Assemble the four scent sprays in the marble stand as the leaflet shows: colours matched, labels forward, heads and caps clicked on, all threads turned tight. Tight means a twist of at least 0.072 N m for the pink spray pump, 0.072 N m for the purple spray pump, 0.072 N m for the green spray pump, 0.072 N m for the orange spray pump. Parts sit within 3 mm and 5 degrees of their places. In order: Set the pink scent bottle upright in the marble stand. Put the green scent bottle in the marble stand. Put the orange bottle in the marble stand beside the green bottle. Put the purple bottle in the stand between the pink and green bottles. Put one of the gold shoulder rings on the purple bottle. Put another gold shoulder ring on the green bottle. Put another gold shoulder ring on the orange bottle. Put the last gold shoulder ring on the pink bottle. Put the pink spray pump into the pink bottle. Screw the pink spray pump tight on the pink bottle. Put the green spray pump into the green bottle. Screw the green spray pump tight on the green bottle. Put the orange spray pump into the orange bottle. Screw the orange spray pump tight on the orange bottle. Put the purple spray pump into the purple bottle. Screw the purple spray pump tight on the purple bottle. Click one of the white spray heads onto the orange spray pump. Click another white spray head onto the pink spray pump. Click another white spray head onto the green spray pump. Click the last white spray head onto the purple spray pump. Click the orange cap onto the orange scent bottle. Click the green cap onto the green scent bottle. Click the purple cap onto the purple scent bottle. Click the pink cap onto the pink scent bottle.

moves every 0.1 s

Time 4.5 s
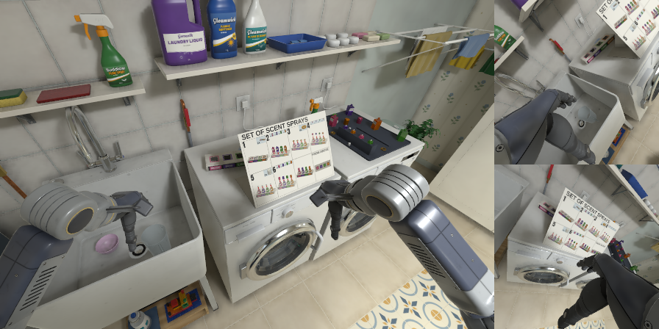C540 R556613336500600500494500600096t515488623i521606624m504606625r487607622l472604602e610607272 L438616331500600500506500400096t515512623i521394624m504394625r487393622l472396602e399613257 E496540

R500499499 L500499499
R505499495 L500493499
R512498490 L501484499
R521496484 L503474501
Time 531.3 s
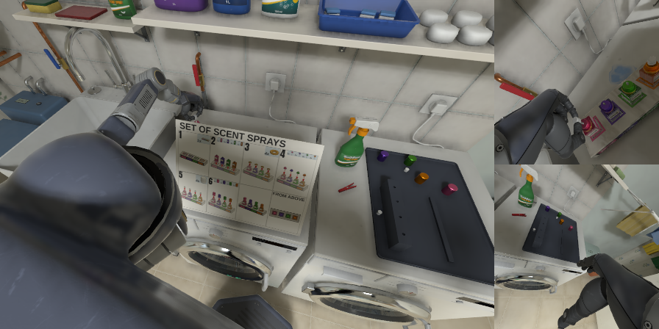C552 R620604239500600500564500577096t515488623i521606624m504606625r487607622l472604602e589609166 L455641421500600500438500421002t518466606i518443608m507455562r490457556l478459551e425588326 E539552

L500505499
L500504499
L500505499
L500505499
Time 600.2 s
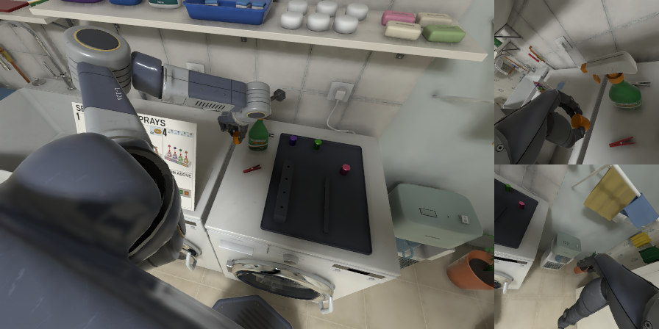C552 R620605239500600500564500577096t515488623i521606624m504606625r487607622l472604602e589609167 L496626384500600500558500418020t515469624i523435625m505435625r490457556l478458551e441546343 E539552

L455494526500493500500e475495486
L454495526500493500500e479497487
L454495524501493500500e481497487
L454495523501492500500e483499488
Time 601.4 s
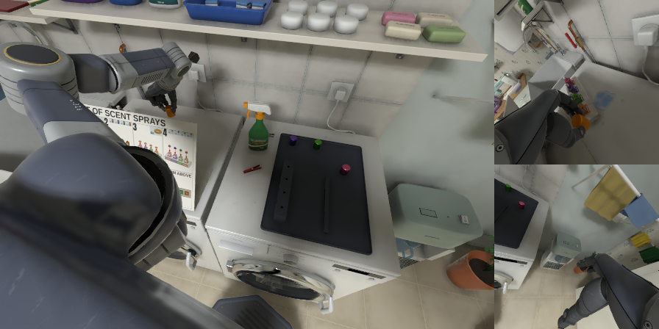C552 R620605239500600500564500577096t515488623i521606624m504606625r487607622l472604602e589609167 L434622413500600500586499449020t515469624i523435625m505435625r490457556l478458551e423547331 E539552

L451503510500487501500e502510503
L456507509500488500500e505513507
L465512507501490500500
L476515504501493501500
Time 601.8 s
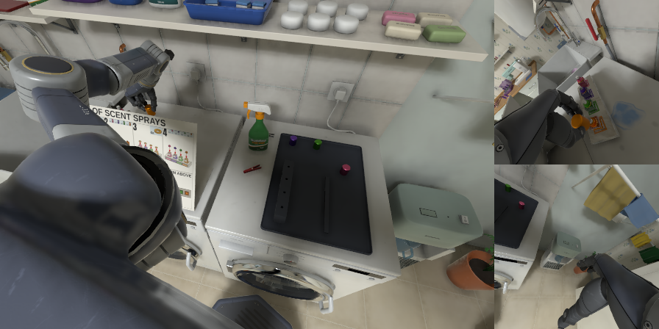C552 R620605239500600500564500577096t515488623i521606624m504606625r487607622l472604602e589609167 L414625418501600500594499466020t515469624i523435625m505435625r490457556l478458551e424553333 E539552

L487514502
L495510500
L499505499501499500500
hold
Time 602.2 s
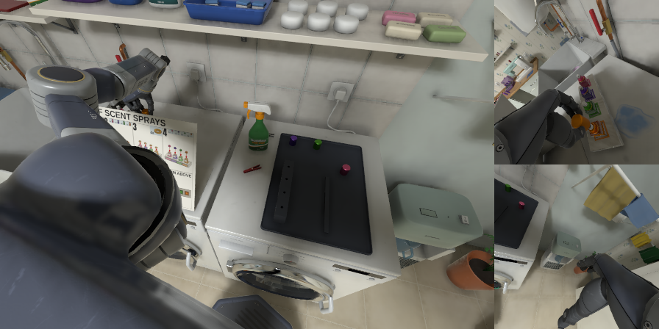C552 R620605239500600500564500577096t515488623i521606624m504606625r487607622l472604602e589609167 L411630419500600500595500469020t515469624i523435625m505435625r490457556l478458551e425557334 E539552

Lt503467486i498518493
hold
hold
hold
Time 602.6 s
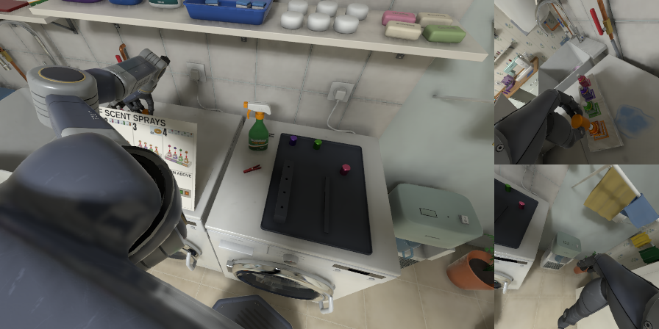C552 R620605239500600500564500577096t515488623i521606624m504606625r487607622l472604602e589609167 L411631419500600500595500469019t514470624i524436625m505435625r490457556l478458551e426557334 E539552

hold
L501499498
hold
Lt506467486i497517494
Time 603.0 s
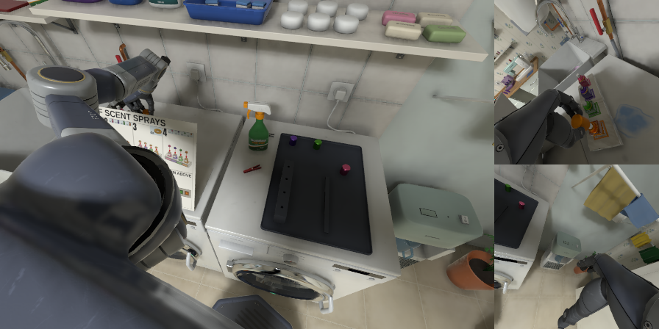C552 R620605239500600500564500577096t515488623i521606624m504606625r487607622l472604602e589609167 L411631419500600500595500469019t513470624i524436624m505435625r490457556l478458551e425557334 E539552

hold
L500498499
hold
hold
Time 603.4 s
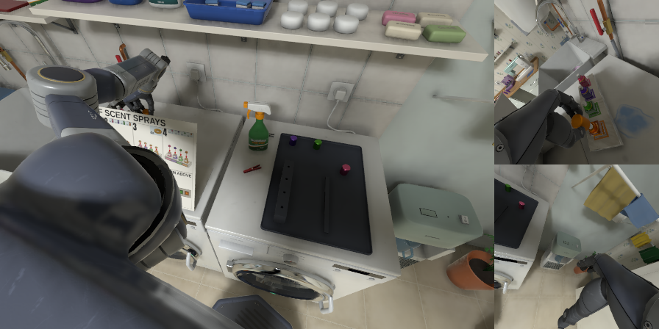C552 R620605239500600500564500577096t515488623i521606624m504606625r487607622l472604602e589609167 L411630419500600500595500469019t514470624i524436625m505435625r490457556l478458551e425557334 E539552

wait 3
L501502499
L501505499
L501507499
L501507499
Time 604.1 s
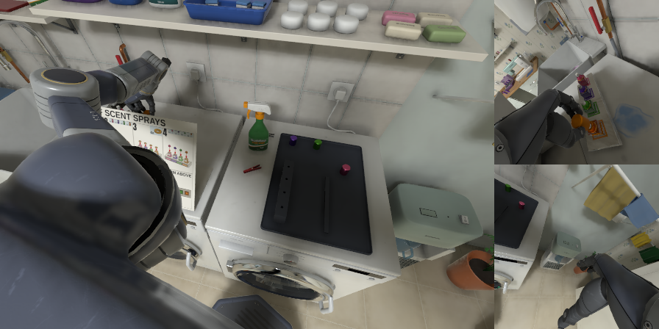C552 R620605239500600500564500577096t515488623i521606624m504606625r487607622l472604602e589609167 L411632419500600500595500469019t514470624i524436625m505435625r490457556l478458551e426558335 E539552

L501508499
L500508499
L499508498
L500508498
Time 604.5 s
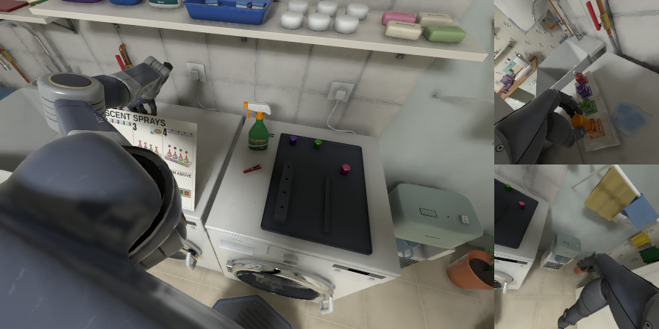C552 R620605239500600500564500577096t515488623i521606624m504606625r487607622l472604602e589609167 L412636419500600500595500469019t514470624i524436625m505435625r490457556l478458551e427561335 E539552

L500507498
L500506499
L500506499
L500506499
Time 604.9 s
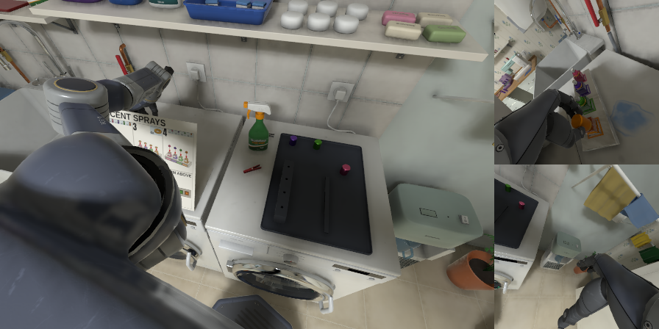C552 R620605239500600500564500577096t515488623i521606624m504606625r487607622l472604602e589609167 L412640419500600500595500469019t514470624i524436625m505435625r490457556l478458551e427563336 E539552

L500505499
L500507498e503501503
L500509499
L500510499t506466485i496518493
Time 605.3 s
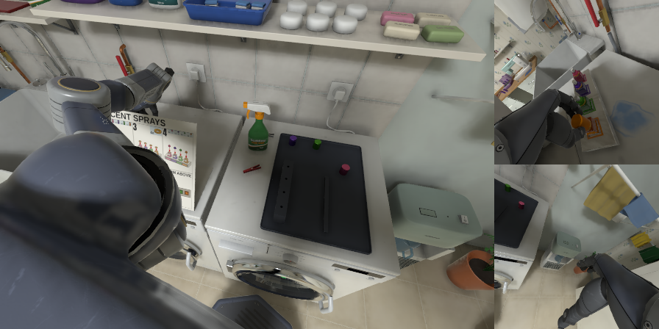C551 R620605239500600500564500577096t515488623i521606624m504606625r487607622l472604602e588609167 L411640420499600501595501469019t514470624i524436625m505435625r490457556l478458551e428563337 E539552

L500512499
L500513499
hold
Lt505465485i499516495
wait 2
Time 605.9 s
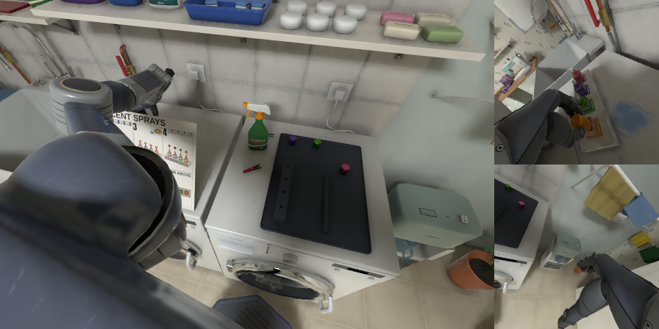C551 R620605239500600500564500577096t515488623i521606624m504606625r487607622l472604602e588609168 L411641420499600501595501469019t515470624i524436625m505435624r490457556l478458551e428564338 E539552

L500506498t502482494i499508498m500508497
L500501498t500501500i499500500m500501500
L500500499499500499500t500502500i499499500m500499500
L500499498t500502500i499497500m500497500
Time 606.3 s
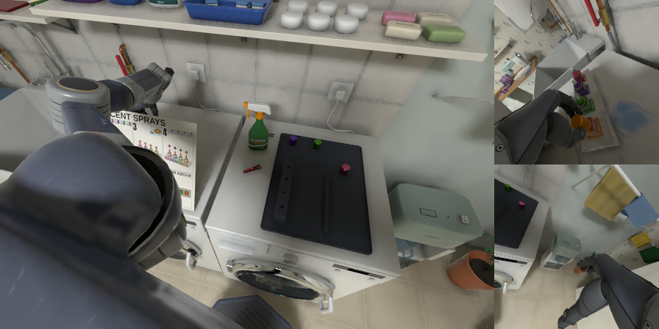C552 R620605239500600500564500577096t515488623i521606624m504606625r487607622l472604602e589609167 L411640419499600500595501469023t514473624i523435625m505435624r490457556l478458551e428563336 E539552

L501493498t500502500i499496500m500496500
L501486498t500509500i500491500m500492500r500501502l500501501
L504476497500501500500t500509500i500491500m501492500r500504504l501502505
L509470495500502500500i501494500m501495501r500501505l500501504
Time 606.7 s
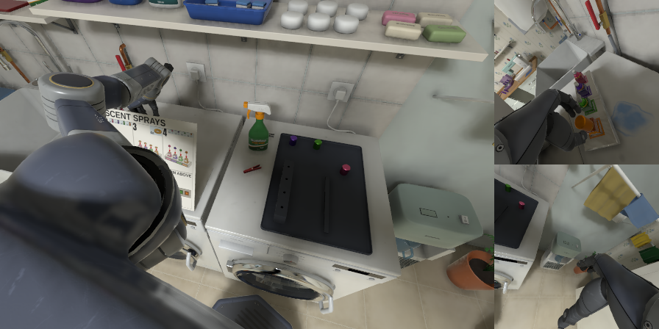C552 R620605239500600500564500577096t515488623i521606624m504606625r487607622l472604602e589609167 L412635419500600500595500468038t514480624i523426625m505427624r490458558l478460552e426560335 E539552

L521469490500504500500t501502500i501499500r500501503l501502504e492476493
L534471485500506500500r500499505l501501504e493472492
L543477482500508500500l501501504e495477493
L547484481499509499500l500499503e498482495
